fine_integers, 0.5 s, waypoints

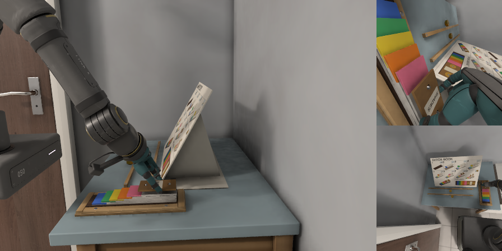R 479 -14 831, 51 0 -86, -2 100 -1, 34, tips 13 7 105, 13 69 105, 6 37 53. Base. Camera 533 -649 1101, 3 98 -20, 100 -4 -3
47886,-1406,83129,-237,26054,-22,3387,1256,658,10469,1286,6907,10521,554,3701,5308,0,0,0

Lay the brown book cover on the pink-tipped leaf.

47834,-1377,82410,-244,26054,-22,1895,1378,3013,10151,1485,4620,10113,551,3702,5372,2,7,3
